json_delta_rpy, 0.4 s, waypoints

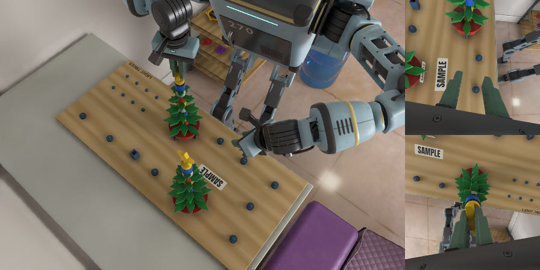R 443 -85 325, -1 0 -100, 24 -97 0, 9. L 479 141 204, -18 -54 -82, -94 34 -1, 32. Base. Camera 924 277 1007, -43 -26 -86, -51 86 -1

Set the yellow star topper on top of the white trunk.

{"right": {"position": {"x": -0.1, "y": -0.1, "z": -1.6}, "rotation": {"roll": 0.0, "pitch": 0.0, "yaw": 10.8}, "grip": 0.53}, "left": {"position": {"x": 0.3, "y": -0.2, "z": -0.2}}}
